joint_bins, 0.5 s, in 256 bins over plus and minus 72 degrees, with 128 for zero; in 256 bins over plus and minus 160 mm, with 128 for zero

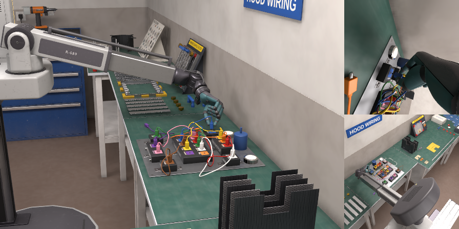R joints 2 75 259 -64 -66 27, 796 -202 66, -35 -72 -59, 91 -41 -4, 0, tips 17 39 122, 16 63 122, 7 32 72, -8 29 66, -17 31 58. Torso joints 698. Base. Camera 383 -1828 678, 14 93 -33, 99 -15 0

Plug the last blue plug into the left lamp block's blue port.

129 127 132 128 129 127 2 128 128 128 128 128 128 128 128 128 128 128 128 128 128 128 128 128 128 128
